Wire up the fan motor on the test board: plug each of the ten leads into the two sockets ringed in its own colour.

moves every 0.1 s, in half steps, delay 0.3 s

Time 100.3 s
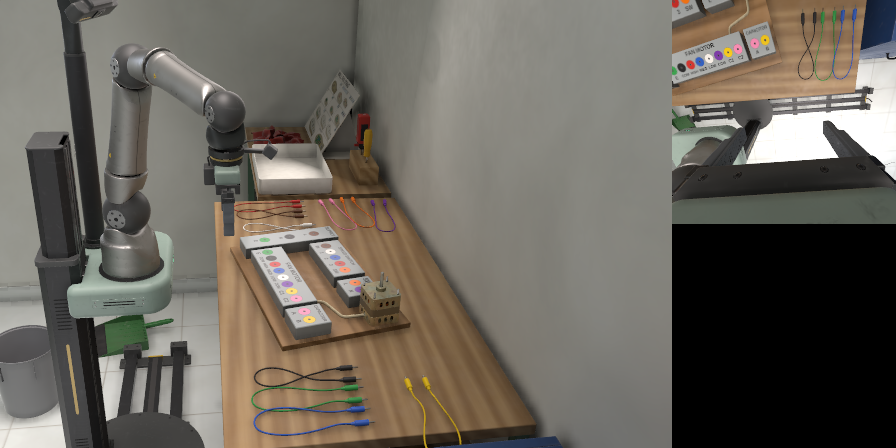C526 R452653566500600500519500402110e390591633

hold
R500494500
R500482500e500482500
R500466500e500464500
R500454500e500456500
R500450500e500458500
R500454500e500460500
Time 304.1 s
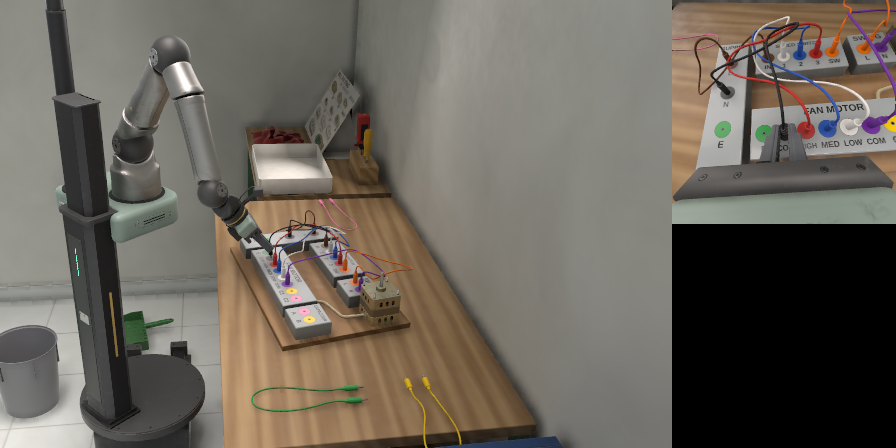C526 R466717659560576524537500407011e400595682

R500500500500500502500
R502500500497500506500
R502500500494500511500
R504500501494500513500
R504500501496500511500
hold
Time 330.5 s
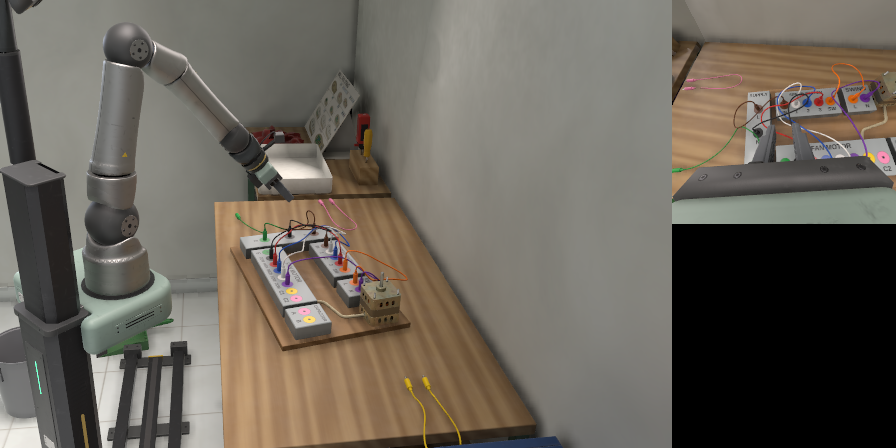C526 R479683670559577524537500407023e394576612

hold
hold
hold
hold
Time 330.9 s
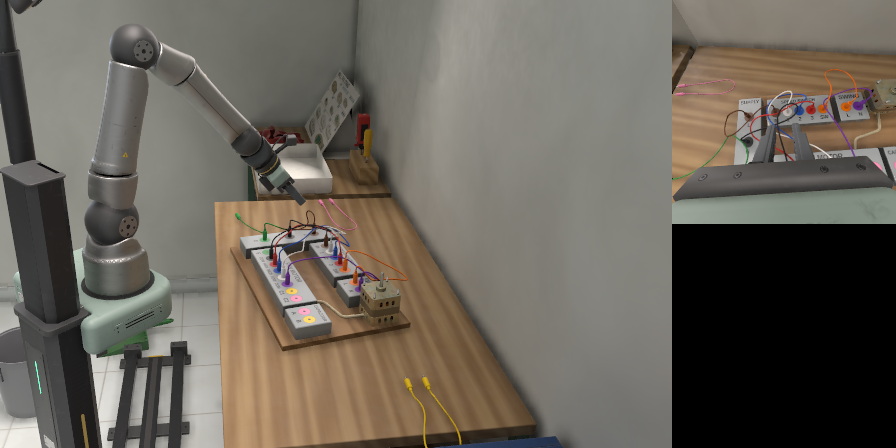C526 R485683667559577524537500407023e397577613

B501502500
B505506500
B511511500
B515518500
B520524501
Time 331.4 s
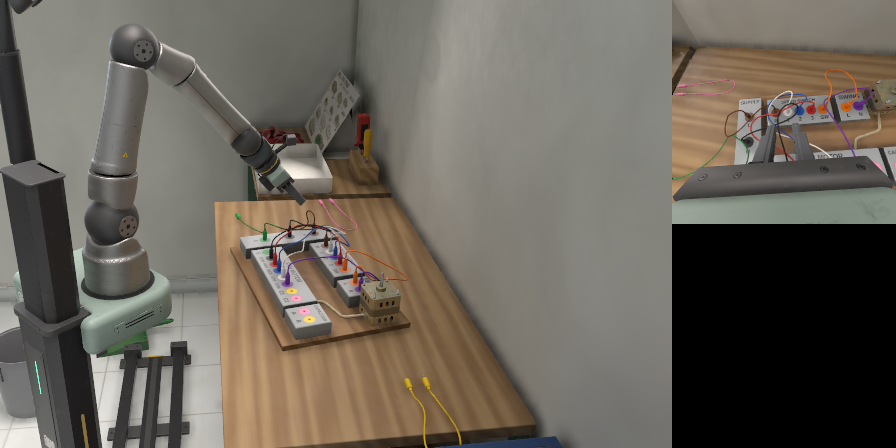C526 R485683667559577524537500407023e397577613

B526529501
B529535501
B533539501
R498498500 B537542501
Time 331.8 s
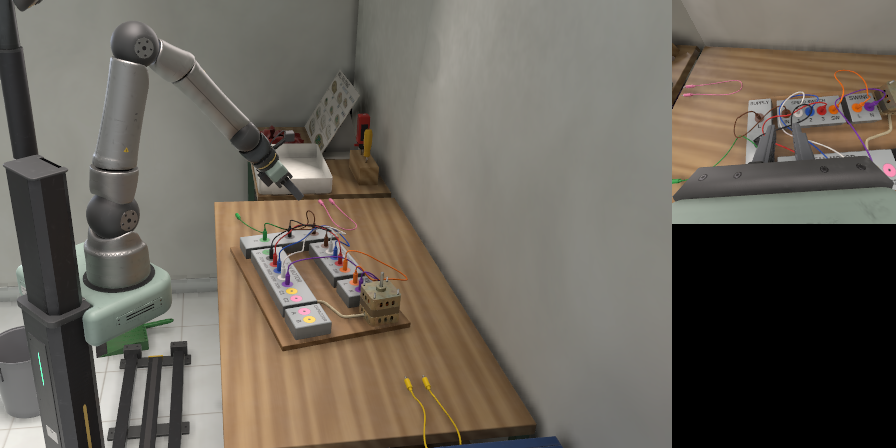C526 R483683677560577524537500407023e395577623

B539545501
B542548501
B543550501
B545552501
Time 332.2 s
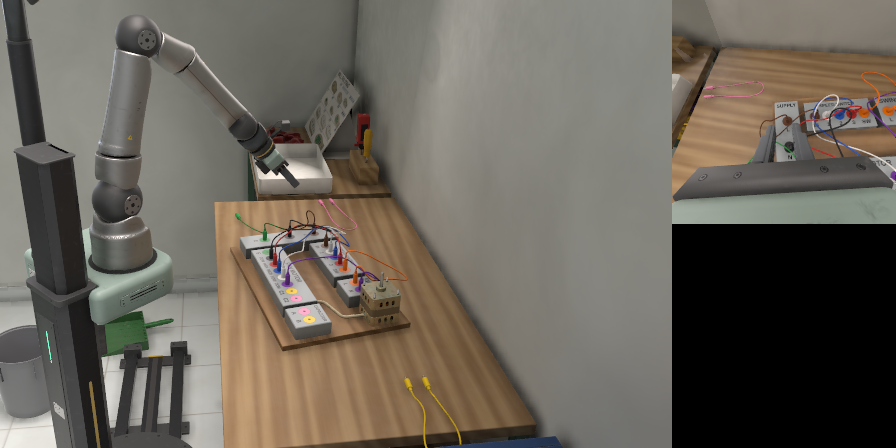C526 R480683696559577524537500407023e391577645

B546552501
B546553501
B544552501
B543550501
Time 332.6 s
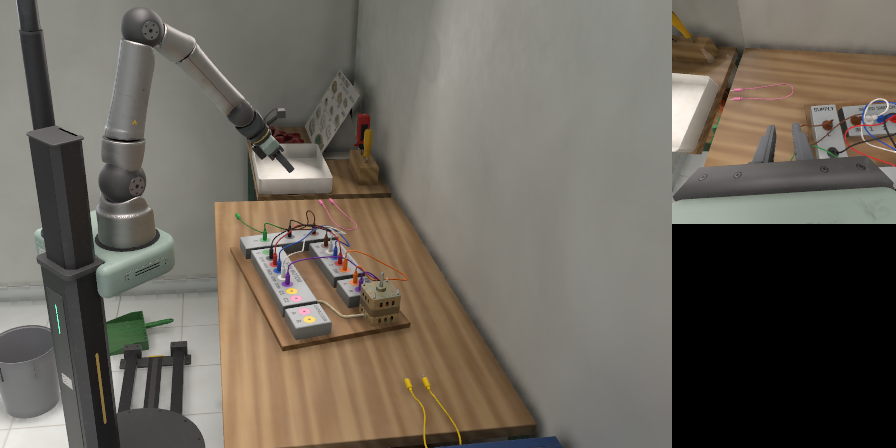C526 R474683728559577524538500407023e386577674

B542547501
B539544501
B536541501
B533537500
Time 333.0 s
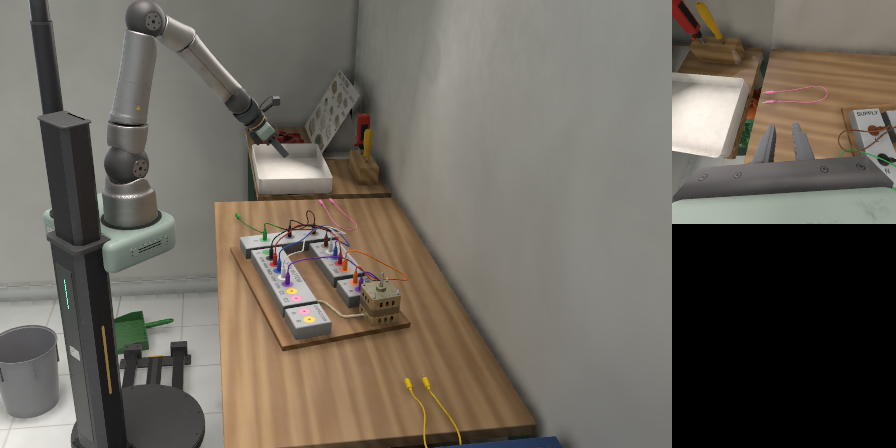C526 R468683759559577524538500407023e380577704

B529533500
B524528501
B519522501
B515516500
